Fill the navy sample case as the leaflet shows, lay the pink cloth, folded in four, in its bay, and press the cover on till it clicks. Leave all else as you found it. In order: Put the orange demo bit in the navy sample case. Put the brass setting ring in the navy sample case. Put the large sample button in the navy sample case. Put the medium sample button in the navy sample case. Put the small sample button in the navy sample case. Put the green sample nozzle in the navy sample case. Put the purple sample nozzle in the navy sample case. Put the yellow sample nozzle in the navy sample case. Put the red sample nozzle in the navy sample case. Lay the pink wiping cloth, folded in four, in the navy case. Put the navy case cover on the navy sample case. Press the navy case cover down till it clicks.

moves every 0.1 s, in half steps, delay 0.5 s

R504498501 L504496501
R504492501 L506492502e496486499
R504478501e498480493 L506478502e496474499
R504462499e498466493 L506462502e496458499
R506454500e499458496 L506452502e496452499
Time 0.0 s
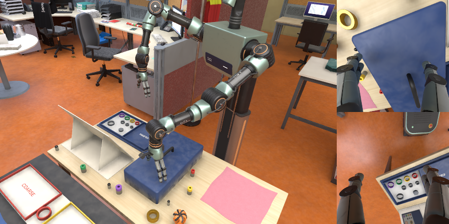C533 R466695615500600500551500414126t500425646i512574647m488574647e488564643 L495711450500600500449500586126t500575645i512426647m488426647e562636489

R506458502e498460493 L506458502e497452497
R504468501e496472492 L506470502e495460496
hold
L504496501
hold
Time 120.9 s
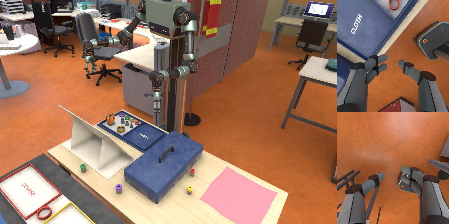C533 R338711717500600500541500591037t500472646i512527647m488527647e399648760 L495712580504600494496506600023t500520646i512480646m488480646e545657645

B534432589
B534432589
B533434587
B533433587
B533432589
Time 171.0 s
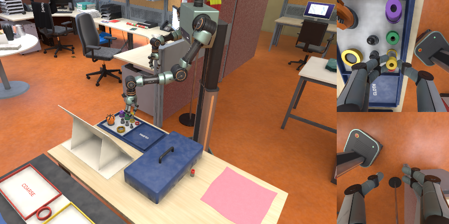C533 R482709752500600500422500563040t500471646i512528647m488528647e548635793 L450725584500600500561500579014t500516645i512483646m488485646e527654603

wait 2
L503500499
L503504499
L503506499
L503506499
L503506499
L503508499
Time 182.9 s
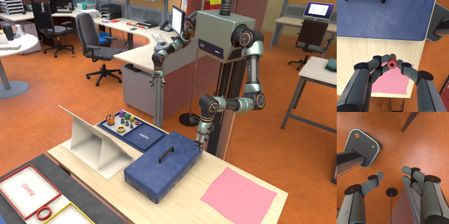C533 R491709659500600500406500533040t500471646i512528647m488528647e539635720 L553691475500600500561500579011t500515645i512486647m488488647e620650514

B501489488
B503477475
B504464462
B504453451
L493492514 B504445443
B505440436
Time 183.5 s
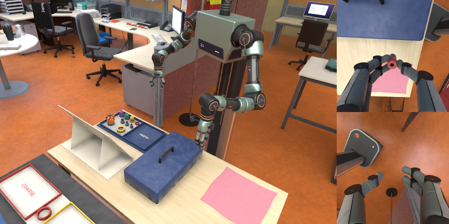C533 R491709660500600500406500534040t500471646i512528647m488528647e540635722 L552690475500600500562500579011t500515645i512486647m488488647e617650515

B505435430
B504434429
B504436432
B504442438
B504448444
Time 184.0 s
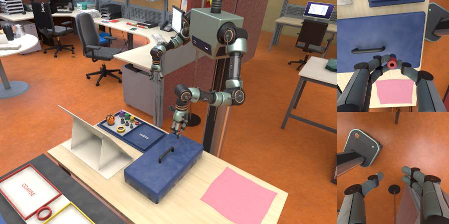C533 R485709696500600500413500549040t500471646i512528647m488528647e545635752 L515690504500600500574500567011t500515645i512486647m488488647e583650534

B503457454
B503468465
B502480477
B501492490
hold
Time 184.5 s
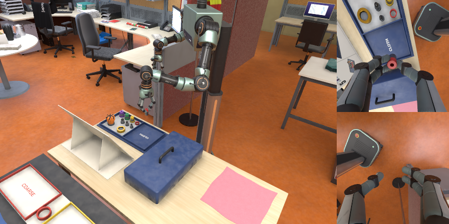C533 R491710751500600500428500569040t500471646i512528647m488528647e562635788 L471690557500600499588500547011t500515645i512486647m488488647e546650567

hold
hold
hold
hold
hold
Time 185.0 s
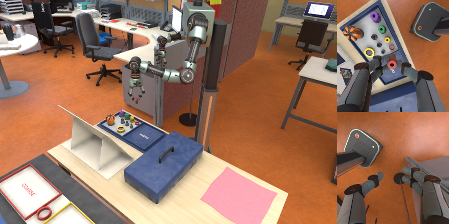C533 R496709770500600500434500575040t500471646i512528647m488528647e569635798 L459690579500600499592500538011t500515645i512486647m488488647e537650578

hold
hold
hold
L503524499
L503552499
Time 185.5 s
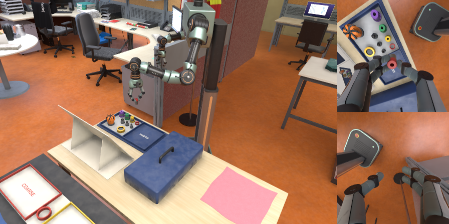C533 R496709769500600500434500575040t500471646i512528647m488528647e568635798 L459690578500600500592500538011t500515645i512486647m488488647e536650578

L504572499
L503584499
L503588499
L503582497
L505574498
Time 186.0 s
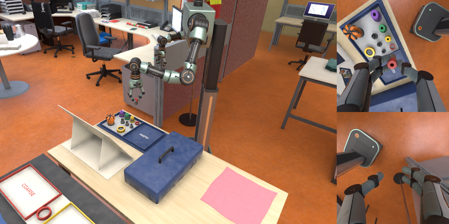C533 R496709769500600500434500575040t500471646i512528647m488528647e568635798 L459694578500600500592500538011t500515645i512486647m488488647e537652580

L503560499
L503546499
L503534499
L503516499
L502504501
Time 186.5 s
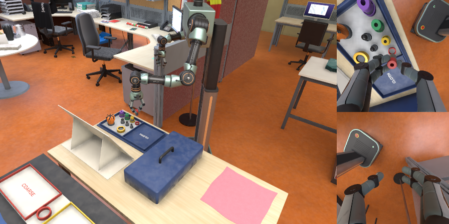C533 R496709769500600500434500575040t500471646i512528647m488528647e568635798 L459717577501600500592499538011t500515645i512486647m488488647e538655587

hold
hold
hold
hold
hold
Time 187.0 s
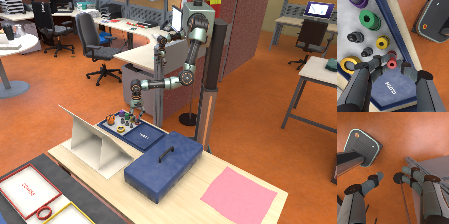C533 R496709769500600500434500575040t500471646i512528647m488528647e568635798 L459726577500600500592500538011t500515645i512486647m488488647e537656590

L502496501
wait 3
L501498498
L499498496
L499502496
L501506498
L503506499
L503506499
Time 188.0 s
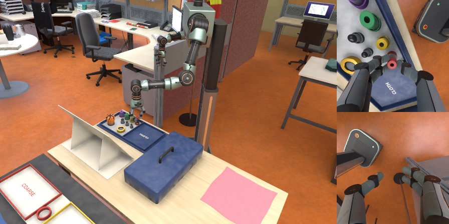C533 R496709769500600500434500575040t500471646i512528647m488528647e568635798 L459726577500600500592500538011t500515645i512486647m488488647e537656590

L502508501
L502508501
L502508501
L503506499
L503504499
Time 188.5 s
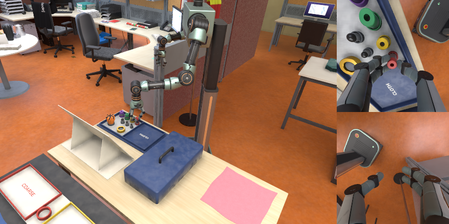C533 R496709769500600500434500575040t500471646i512528647m488528647e568635798 L459728577500600500592500538011t500515645i512486647m488488647e537656590

hold
hold
L502500501t500494498i500505498m500505498
Lt500500499i500501500m500501500
Lt500501500i500498500m500498500
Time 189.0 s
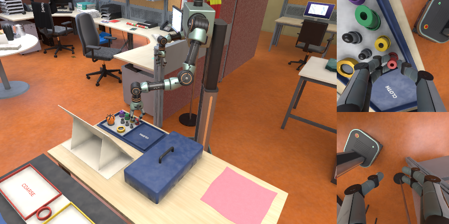C533 R496709769500600500434500575040t500471646i512528647m488528647e568635798 L459730577500600500592500538010t500515645i512486647m488488647e536656591

Lt500502500i500497500m500497500
Lt500503500i500496500m500496500
Lt500508500i500492500m500490500
Lt500508500m500490500
Lt500505500
Lm500497500
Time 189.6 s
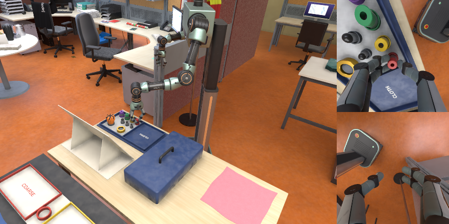C533 R496709769500600500434500575040t500471646i512528647m488528647e568635798 L459730577500600500592500538015t500517645i512485647m488487647e536656591

hold
hold
hold
R481498482500494500500t500497500i500503500m500503500 L503478499
R457496461500486500500 L502456501
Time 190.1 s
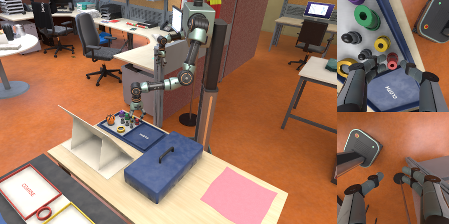C533 R496709769500600500434500575040t500471646i512528647m488528647e568635798 L459730577500600500592500538031t500525646i512477647m488476647e536656591

R438494442500480500500i500503500 L493442512
R430494434501476498500 L480444531503502499500
R425494431501474498500 L467450556503508499500
R423494432498474499500 L456458576501512498500
R424494434498476499500 L452462587501512498500
R427492436500476500500 L452464591501512498500
R439492444500478500500 L453466589501514498500
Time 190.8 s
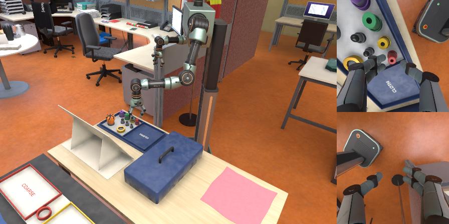C533 R486709760500600500426500567045t500468646i512530647m488530647e561654775 L458721579500600500592500538031t500525646i512477647m488476647e536656590

R448494449500482500500 L451466589501514498500
R460496462500486500500 L454466586501512498500
R470496472500488500500 L453466589501512498500
R484498486 L452468587501512498500
L450466591500514500500
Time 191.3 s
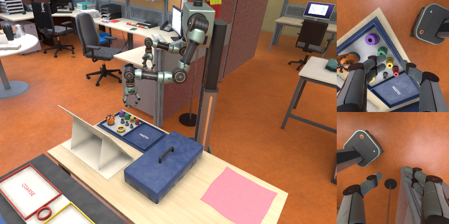C533 R465707742502600499413502548046t500468646i512531647m488531647e540663746 L446711600502600501596498528031t500525646i512477647m488476647e523657608

L454466587500514500500
L454466586500512500500
L459472572501510498500
L465476562501510498500
L474480548500508500500
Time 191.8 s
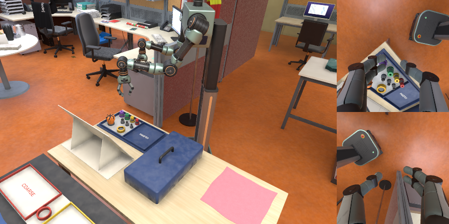C533 R456707734503600499408503539046t500468646i512531647m488531647e533663738 L432703623504600501599496516031t500525646i512477647m488476647e509650626

L483484536500506500500
L491490518
hold
hold
hold
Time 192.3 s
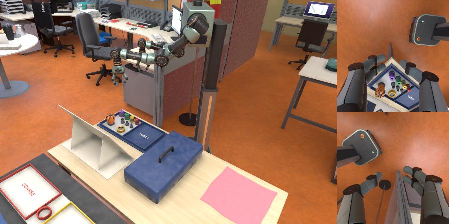C533 R456707734503600499408503539046t500468646i512531647m488531647e533663738 L421695644505600500600495506031t500525646i512477647m488476647e497638636

hold
hold
B500501501
B498505503
B496511507
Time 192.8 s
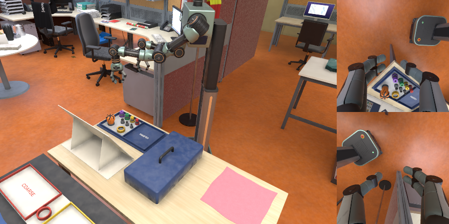C533 R456707734503600499408503539046t500468646i512531647m488531647e533663738 L419694647506600500600494504031t500525646i512477647m488476647e495636637

B494518511
B492523516
B490529520
B489534523
B487540526
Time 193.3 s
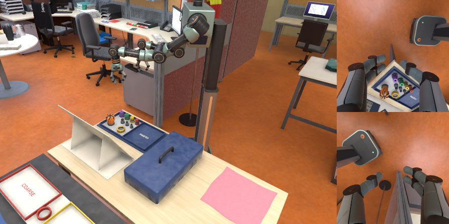C533 R456707732503600499408503538046t500468646i512531647m488531647e534663736 L420694645506600500600494505031t500525646i512477647m488476647e497636634

B484544529
R503496497 L504496499 B482548532
B481552535
B480557538
B479559540
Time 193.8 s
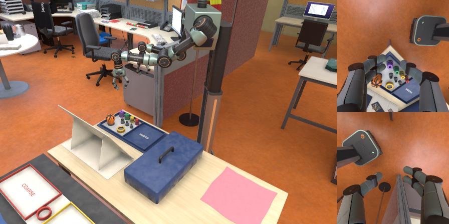C533 R459707707503600499405503531046t500468646i512531647m488531647e536663717 L430694617505600501599494513031t500525646i512477647m488476647e507636613

B477562542
B476566544
B475567545
B474569546
B474570547
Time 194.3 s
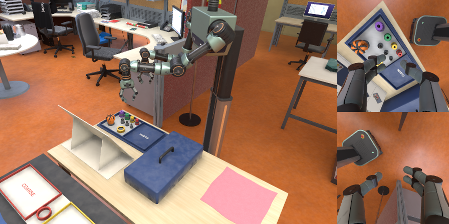C533 R470707664503600500402503518046t500468646i512531647m488531647e544663685 L452694572505600501597495526031t500525646i512477647m488476647e529636578

B474570547
B474569546
B474569546
B474569547
B476566545
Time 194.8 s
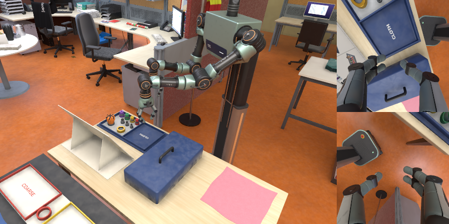C533 R488707618503600500400503503046t500468646i512531647m488531647e556663654 L484694524505600502592494540031t500525646i512477647m488476647e555636546

B476566544
B477562542
B478558540
B480556538
B482552535
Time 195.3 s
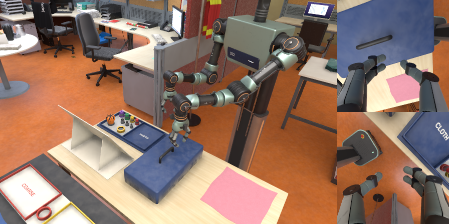C533 R520707564503600501401503484046t500468646i512531647m488531647e583663609 L535694471504600503582494557031t500525646i512477647m488476647e605636504

L499498504 B482549533
B484544529
B487539526
B488535523
B490530520
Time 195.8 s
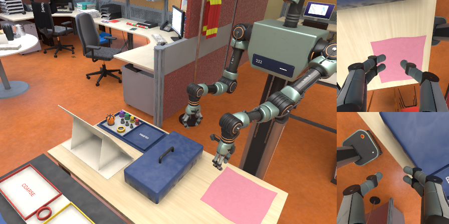C533 R552707528503600502405503470046t500468646i512531647m488531647e608663581 L580694438504600504573495568031t500525646i512477647m488476647e644636480

B492524516
B494518512
B496512508
B498506504
hold
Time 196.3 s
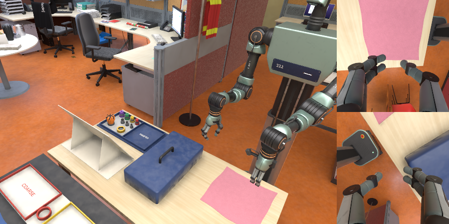C533 R575707507502600502408503461046t500468646i512531647m488531647e625663565 L612694420503600504566495575031t500525646i512477647m488476647e672636468

hold
hold
hold
hold
R504496495 L506500502i500499500
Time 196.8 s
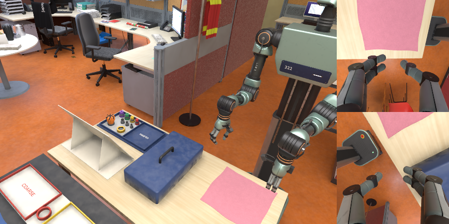C533 R582707502502600502409503459046t500468646i512531647m488531647e631663561 L621694416503600504564495576031t500525646i512477647m488476647e679636465

R501498473500492500500 L502516505t500507500i500492500m500493500
R500498447500486500500 L499536508
R499498421500480500500 L499544508
R498498406501476498500 L500542506
R500498400501474498500 L502536507
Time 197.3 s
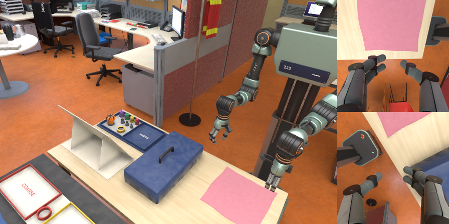C533 R581707502502600502409503459046t500468646i512531647m488531647e630663561 L621694416503600504564495576031t500525646i512477647m488476647e679636466

R502496401500474500500 L502526507
R501496403497476501500 L502514507
R499496408498476499500
R499496419500478500500
R500496428500482500500
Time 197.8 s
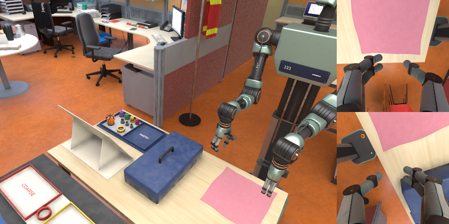C533 R581707481504600503418505442046t500468646i512531647m488531647e628657542 L620705418504600504564494576045t500532646i512469647m488470647e679636466

R500498447498486499500
R502496460498490499500
R503496480
hold
R501498504
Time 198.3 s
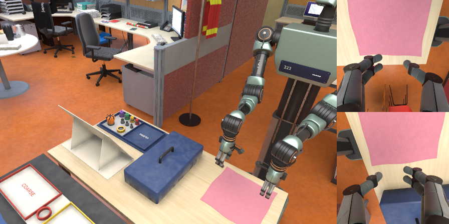C533 R580707457503600505432506427046t500468646i512531647m488531647e620643523 L620707418503600504564495576046t500532646i512469647m488469647e679636466

hold
hold
hold
hold
R503506503e497504497 L504506501e499504496
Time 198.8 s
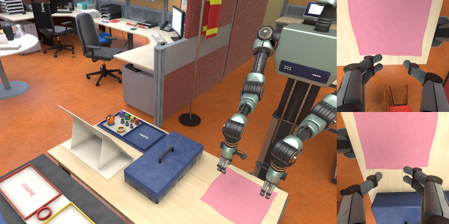C533 R580707451503600504436506424046t500468646i512531647m488531647e617637518 L620707418503600504564495576046t500532646i512469647m488469647e679636466

R503520503e497520497 L504520501e499520496
R503536503e497534497 L503536503e498534495
R502548501e495536496 L501548503e498536495
R502554501e493536495 L501554503e496536492
R499546502e493536495 L502546501e498536493
R501542504e497538497 L504542501e498538495
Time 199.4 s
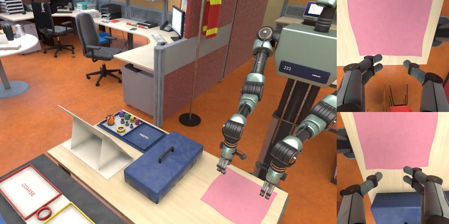C533 R580709452503600504435505424046t500468646i512531647m488531647e617640518 L620709418503600504564495576046t500532646i512469647m488469647e679639466

R503536503e497538497 L503536503e499538497
R503536503e497536497 L503536503e497536497
R503536503e497538497 L501536503e497538497
R501526503e499538497 L502526501e499538497
R501512503 L501510503
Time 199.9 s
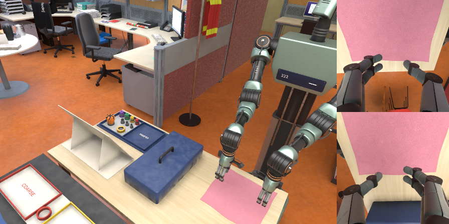C533 R580723451503600504435505424046t500468646i512531647m488531647e617651518 L620723418503600504564494576046t500532646i512469647m488469647e679650465

hold
hold
R503498503
hold
R502500501499498502500 L502502501
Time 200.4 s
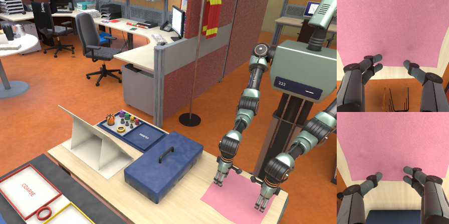C533 R580731452504600504435506424046t500468646i512531647m488531647e617661518 L620731418503600504564494576046t500532646i512469647m488469647e679660466

R497514501494496504500 L499514502497498503500
R493528502491496507500 L499526504494498504500
R492530504 L500530506494498504500
R499526504 L500526506494498504500
R501514503 L499514502
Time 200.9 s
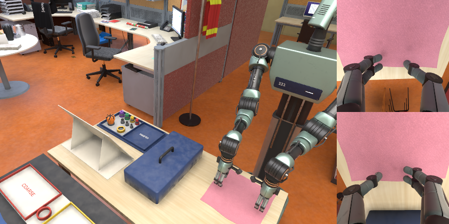C533 R580730451503600504436505423046t500468646i512531647m488531647e618661518 L620731418503600504564495576046t500532646i512469647m488469647e679660466

hold
R501500503 Lm500499500
L503500503
Lm500498500
hold
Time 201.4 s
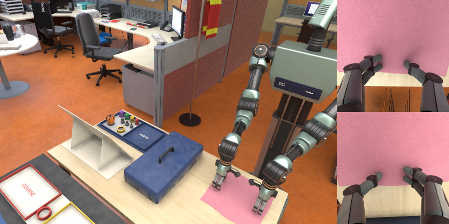C533 R578737451500600500437500422046t500468646i512531646m488531647e617662519 L619737419500600500563500578045t500532646i512469647m488470647e680662467

Rm500501500
R501502503 L502502501
R501504503 L502504501
L503504503i500499500
R501504503 L503504503m500498500
R501506503i500501501 L503506503
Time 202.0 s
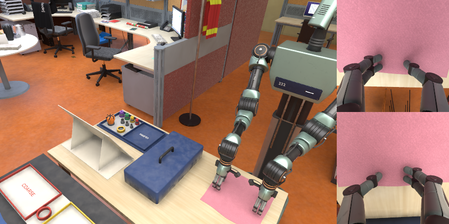C533 R578737451500600500437500422046t500468646i512531646m488530646e617662519 L619737419500600500563500578046t500532646i512469647m488469647e680662467

Rm500501501 Li500499500
hold
hold
Rt500505500i500495500m500495500 Lt500495500i500504500m500504500
hold
Ri500495500m500495500
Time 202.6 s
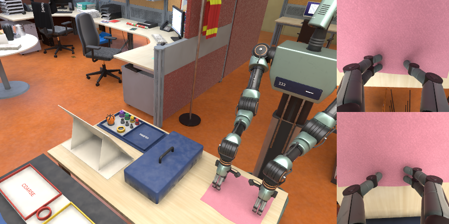C533 R578737451500600500437500422046t500468645i512531646m488531646e617662519 L619737419499600499563501578046t500532646i512469646m488469646e680661467

Rt500505500i500495500m500495500 Lt500495500i500504501m500504501
Rt500505500i500495500m500495500 L504506501t500495500i500504501m500504501
R503504503t500505500i500495500m500495500 Lt500495500i500504500
Rt500505500i500495500m500495500 Lt500495500i500505500m500505500
Rt500505500i500495500m500496500 Lt500495500i500505500m500505500
R503506503t500505500i500495500m500496500 Lt500495500i500505500m500505500
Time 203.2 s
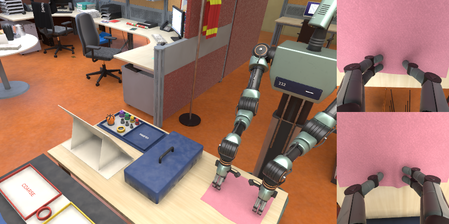C533 R578737451499600500437500422038t500471645i512527647m488527646e617662519 L619737419500600500563501578040t500529646i512472646m488472646e680661467

Rt500505500i500496500m500496500 Lt500495500i500505500m500505500
Rt500504500i500496500m500496500 Lt500495500i500505500m500505500
Rt500504500i500496500m500496500 Lt500494500i500505500
Rt500504500i500496500m500496500 Li500505500m500504500
Rt500504500i500496500m500496500 L502506501t500494499i500505500m500504500
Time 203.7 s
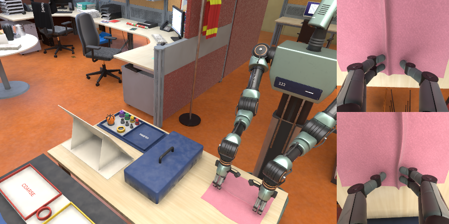C533 R578737451500600500437500422025t500478645i512520646m488520646e617662519 L619737418499600499563501578028t500523646i512477646m488477646e680661467

Rt500504500i500496500m500496500 Lt500494499i500505500m500504500
Rt500504501i500496501m500496501 Lt500494499i500505500m500504500
Rt500504501i500496501m500496501 Lt500495500i500504500m500504500
Rt500504500i500496500m500496500 Lt500496500i500504500
R502506505t500505500i500495500m500495500 Lt500496501i500504501m500503501
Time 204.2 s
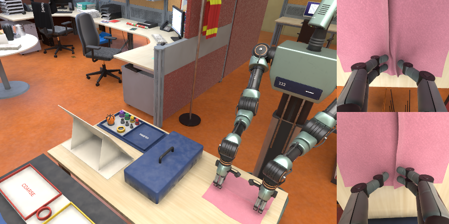C533 R579737451500600500437500422014t500484645i512515646m488515646e617662519 L619737419500600500563500578017t500518646i512484646m488483646e680661467

Rt500505500i500495500m500495500 Lt500496500m500503500
Ri500495500m500495500 Lt500495500i500504500m500504500
Rt500500499i500494500m500494500 Lt500494499i500506499m500505500
Rt500500499i500493499m500498499 Lt500493499
Ri500493499m500499499 Lt500498499i500503500m500505500
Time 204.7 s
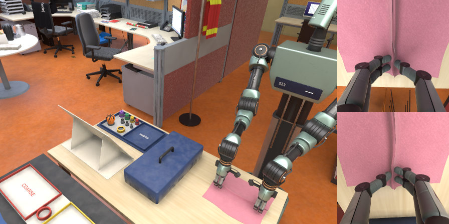C533 R578737451500600500437500422003t500490645i512510647m488510647e617662519 L619737418500600500563500578005t500511645i512490646m488489646e680661467

Rt500512495i500492496m500492496 Li500501500m500506500
R502506505t500520491i500487493m500485493 L504506501i500501499m500506499
Rt500527486i500482490m500479490 Lm500504499
Ri500481490 Lt500488495i500508497m500507497
Rt500525486 Lt500480490i500516493m500513493
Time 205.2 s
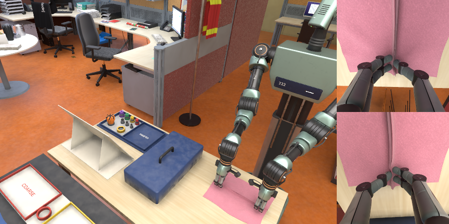C533 R578737451499600500437499422000t500489646i512505647m488507647e617662519 L619737419500600500563500578000t500509647i512492647m488492647e680661467

Rm500480490 Lt500473485i500521490m500519490
R501506503
L504506501
Lt500474485
hold
